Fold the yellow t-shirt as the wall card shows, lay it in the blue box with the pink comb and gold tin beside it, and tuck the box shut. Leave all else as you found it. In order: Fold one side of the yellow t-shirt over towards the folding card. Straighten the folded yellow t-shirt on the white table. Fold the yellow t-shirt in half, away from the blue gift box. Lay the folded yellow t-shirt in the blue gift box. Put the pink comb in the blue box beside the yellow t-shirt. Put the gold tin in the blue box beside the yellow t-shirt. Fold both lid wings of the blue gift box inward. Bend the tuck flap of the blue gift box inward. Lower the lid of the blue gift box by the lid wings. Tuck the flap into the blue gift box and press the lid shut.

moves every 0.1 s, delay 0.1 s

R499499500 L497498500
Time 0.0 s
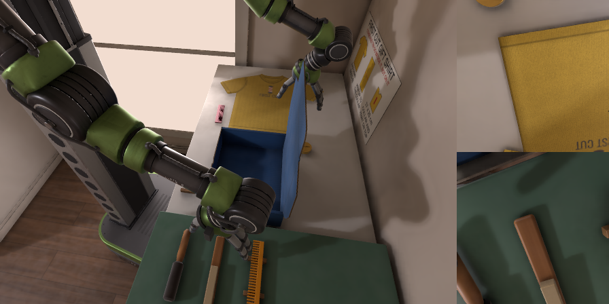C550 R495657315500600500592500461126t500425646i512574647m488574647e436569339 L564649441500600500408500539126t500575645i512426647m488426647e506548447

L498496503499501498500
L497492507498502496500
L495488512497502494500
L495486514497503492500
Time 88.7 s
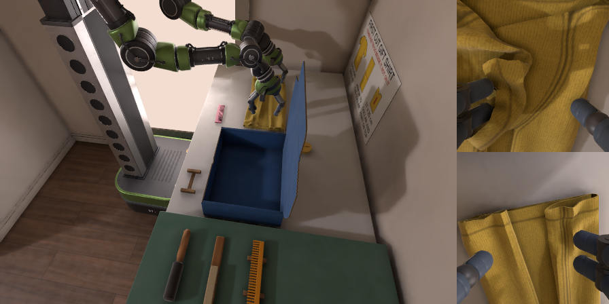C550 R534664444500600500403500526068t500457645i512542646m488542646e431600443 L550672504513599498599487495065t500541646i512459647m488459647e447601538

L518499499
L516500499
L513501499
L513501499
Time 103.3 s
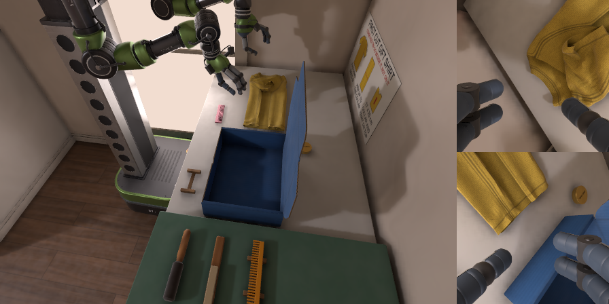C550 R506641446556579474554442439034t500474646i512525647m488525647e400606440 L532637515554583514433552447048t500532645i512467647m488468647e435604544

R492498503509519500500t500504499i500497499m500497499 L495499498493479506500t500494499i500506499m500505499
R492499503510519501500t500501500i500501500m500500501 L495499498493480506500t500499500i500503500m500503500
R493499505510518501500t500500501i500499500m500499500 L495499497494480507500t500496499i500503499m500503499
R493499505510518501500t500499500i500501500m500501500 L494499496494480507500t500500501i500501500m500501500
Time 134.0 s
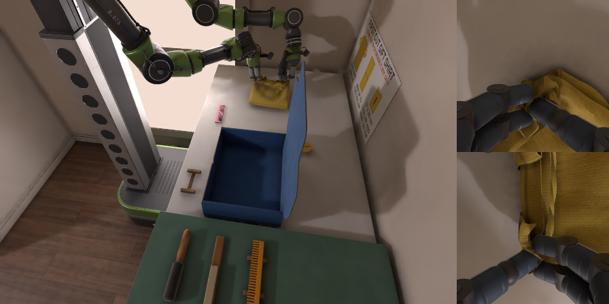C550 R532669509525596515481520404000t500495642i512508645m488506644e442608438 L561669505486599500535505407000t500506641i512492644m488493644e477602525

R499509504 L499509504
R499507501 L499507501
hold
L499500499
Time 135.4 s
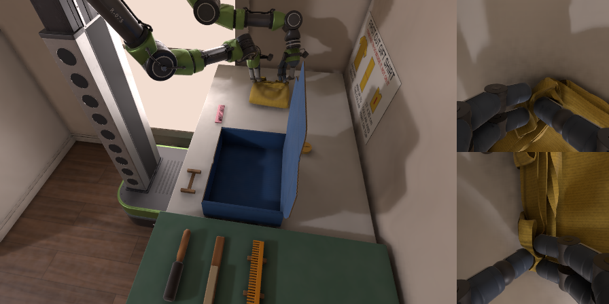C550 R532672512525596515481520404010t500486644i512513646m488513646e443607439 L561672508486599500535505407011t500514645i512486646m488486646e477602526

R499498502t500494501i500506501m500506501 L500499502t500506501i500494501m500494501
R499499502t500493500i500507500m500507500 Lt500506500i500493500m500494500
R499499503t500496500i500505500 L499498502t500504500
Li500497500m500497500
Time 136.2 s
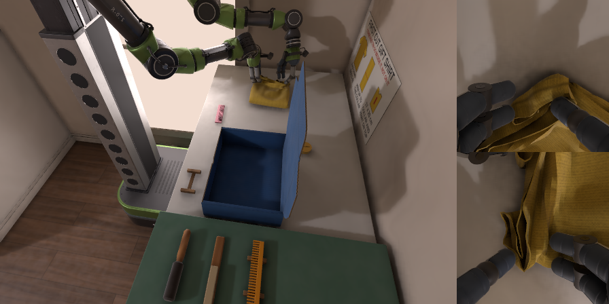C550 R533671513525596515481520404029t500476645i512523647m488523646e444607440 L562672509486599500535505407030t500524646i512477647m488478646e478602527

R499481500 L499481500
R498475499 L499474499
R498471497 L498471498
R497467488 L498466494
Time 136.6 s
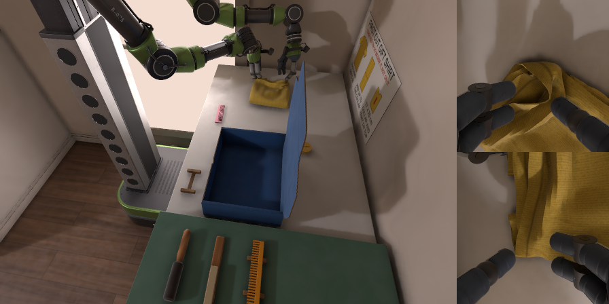C550 R532666514525596515481520404029t500476645i512523647m488523646e443607440 L562666509486599500535505407030t500524646i512477647m488478646e477602527

R495463478 L498462490
R494461469 L497459486
R493459466 L497458484
R493459465 L497458484
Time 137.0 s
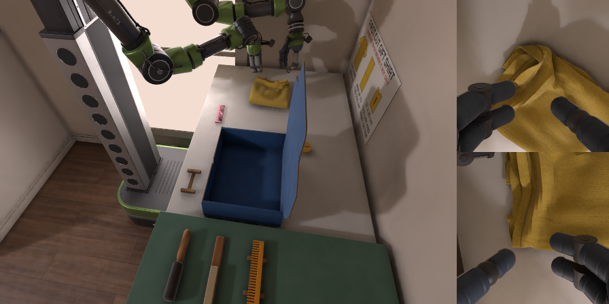C550 R531652505525595516481521404029t500476645i512523647m488523646e439610435 L561652506486599500535505407030t500524646i512477647m488478646e476603525

R494461468500500500500 L497460485
R495473477 L498471490
R497485488 L498485494
hold
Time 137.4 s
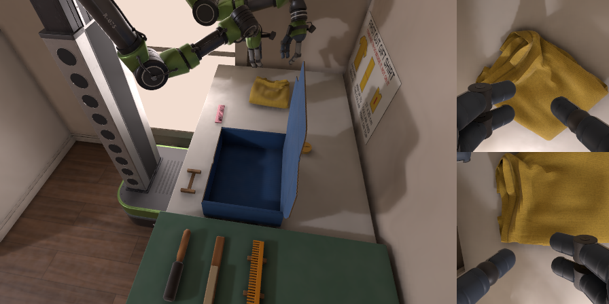C550 R530642497525595516481521404029t500476645i512523647m488523646e437611432 L561642502486599500535505407030t500524646i512477647m488478646e477602524

hold
hold
R501502491 L498495502
R503504482 L498490504
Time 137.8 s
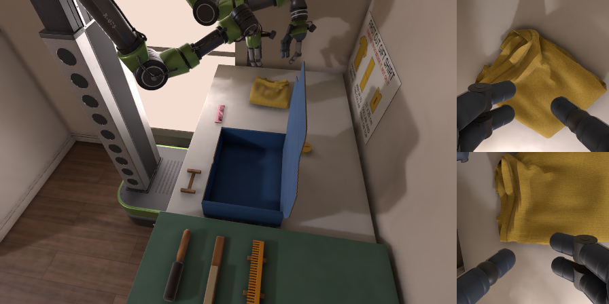C550 R530641496525596516481521404029t500476645i512523647m488523646e437611432 L561641502486599500535505407030t500524646i512477647m488478646e477602524

R506508474 L498486506
R507510471t500499500 L499484507
R508513470 L499482508
R509515470 L499482508
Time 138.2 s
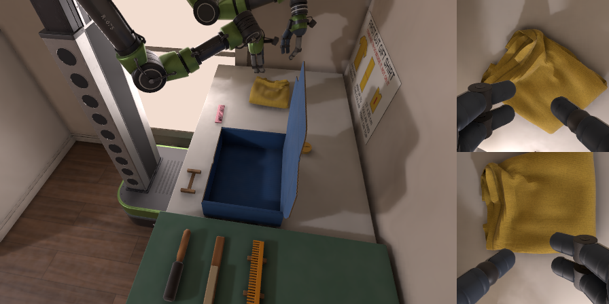C550 R532644488525596516481521404029t500476645i512523647m488523646e437611430 L561637504486599500535505407030t500524646i512477647m488478646e478602525

R510517472500499501500 L498483508
R511519474500498502500 L498486507
R513521475499496506500 L498490504
R514524477499494509500i500501500m500501500
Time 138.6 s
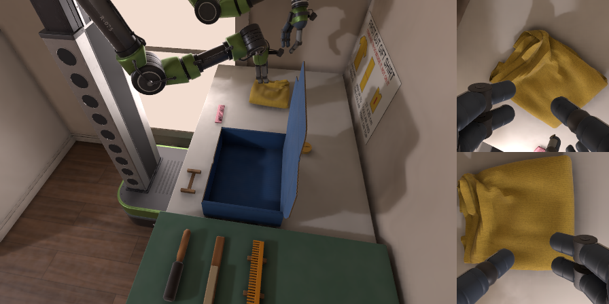C550 R536650479523596516482520404030t500476645i512523647m488523646e437611427 L560632507486599500535505407030t500524646i512477647m488478646e479601526

R514526480499492512500
R512528483499491512500
R509529488499492511500
R505529493499494508500
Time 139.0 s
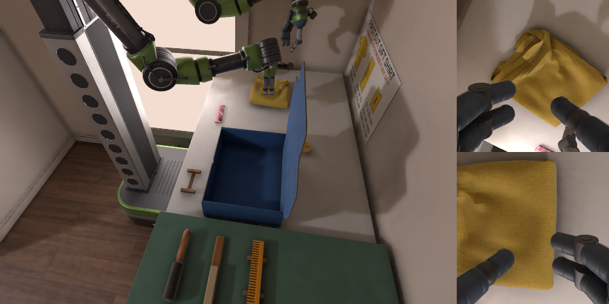C550 R541660473509598516489517402031t500475645i512524647m488524646e447608427 L560631507486599500535505407030t500524646i512477647m488478646e479601526

R502529497499497505500
R500529498
R499529499
R499525499
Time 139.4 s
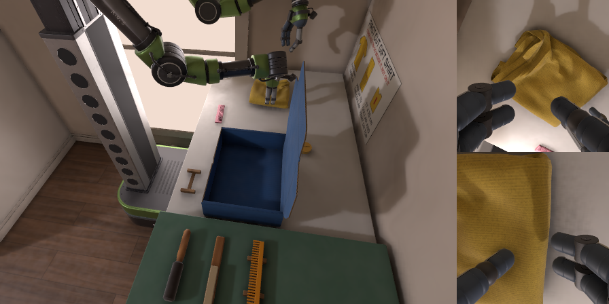C550 R542670472502599515491516402031t500475645i512524647m488524646e455604428 L560631507486599500535505407030t500524646i512477647m488478646e479601526

R499517500
hold
hold
hold
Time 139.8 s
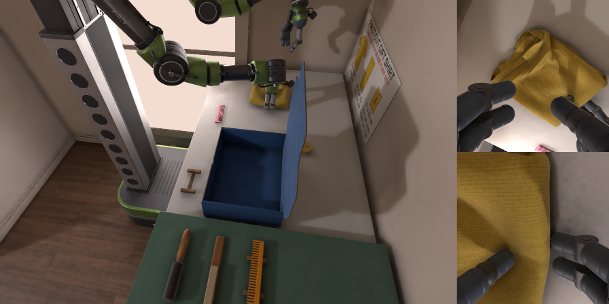C550 R542676472502599515491515402031t500475645i512524647m488524646e456604428 L560632507486599500535505407030t500524646i512477647m488478646e479601526

hold
R499500499
R499501499
R499502499
R499502500t500499500
hold
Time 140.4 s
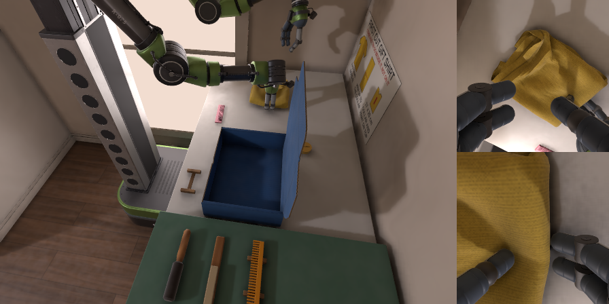C550 R542676472502599515491515402031t500475645i512524647m488524646e456604428 L560631507486599500535505407030t500524646i512477647m488478646e479601526

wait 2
Ri500499500
Rt500505499i500496499m500496499
Rt500502500i500498500m500498500
Rt500506498i500495498m500495499
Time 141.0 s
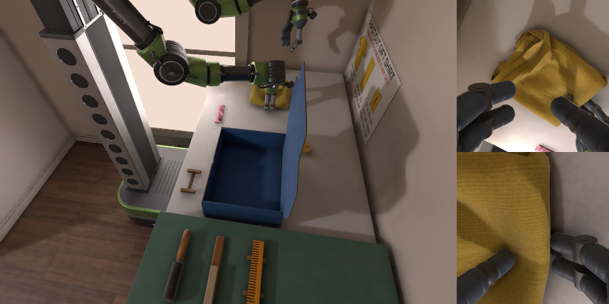C550 R542677472503599515491516402028t500477645i512522646m488522646e456603428 L560631507486599500535505407030t500524646i512477647m488478646e479601526

Rt500512496i500490497m500491498
R499500500t500520492i500484495m500485495
Rt500521491i500483494m500483494
Rt500516493i500486495m500486495
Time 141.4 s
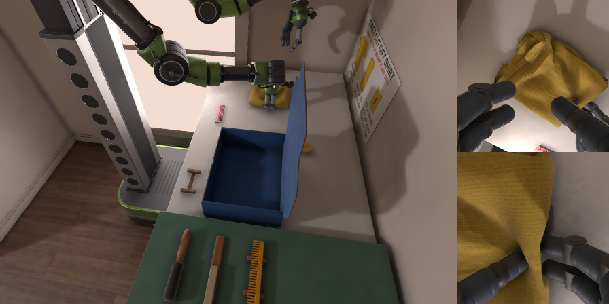C550 R542677472502599515491515402002t500491640i512510643m488511643e456603428 L560631507486599500535505407030t500524646i512477647m488478646e479601526

Rt500508498i500491498m500491498
Rt500510496i500491497m500491497
R499500500t500510496i500490497m500490497
Rt500514494i500487495m500487495
Rt500515493
Ri500487494m500486494
Rt500516492i500486494
R499500500
hold
Rm500485494
R499500500
Ri500485493
Rm500485493
hold
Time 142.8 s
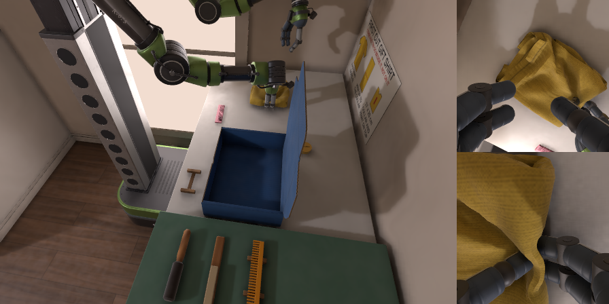C550 R542677472502599515491515402000t500492641i512508644m488509645e457603428 L560631507486599500535505407030t500524646i512477647m488478646e479601526

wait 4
R499492501
R499485502
R499477503t500517491
R499473503
R498469503
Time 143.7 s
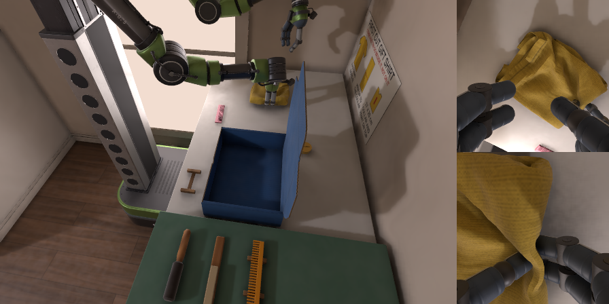C550 R542672473503599515491515402000t500493641i512508644m488509645e455604428 L560632507486599500535505407030t500524646i512477647m488478646e479601526

R498467503
R497464503498500500500
R497463504496501501500
R495461505494501501500
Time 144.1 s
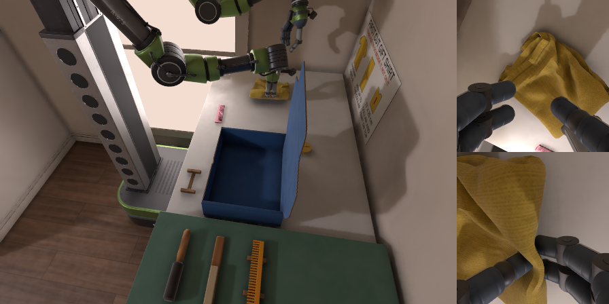C550 R541661474503599514491514401000t500493641i512508644m488509645e454605429 L560631507486599500535505407030t500524646i512477647m488478646e479601526

R493460505492502502500
R492460505492502502500
R492460505492502502500
R492461504493502501500
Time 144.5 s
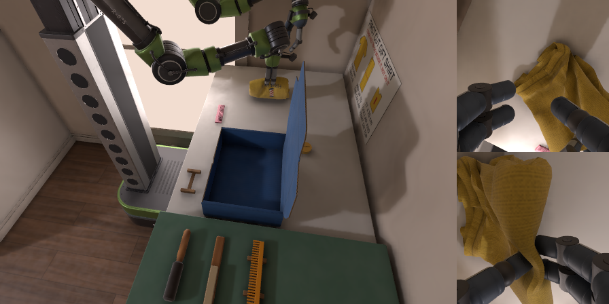C550 R539648475501600506489506401000t500493641i512508644m488509645e454604431 L560631507486599500535505407030t500524646i512477647m488478646e479601526

R492461503495502501500
R491463501
R491465500499502501500
R492467499
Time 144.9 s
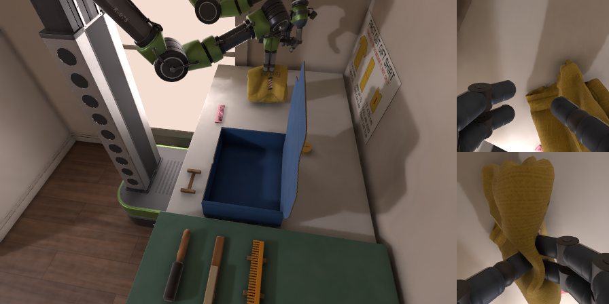C550 R537635477500600500487500401000t500493641i512508644m488509645e455603433 L560632507486599500535505407030t500524646i512477647m488478646e479601526

R493469498500502500500
R493472497
R494476497500501500500
R496483498
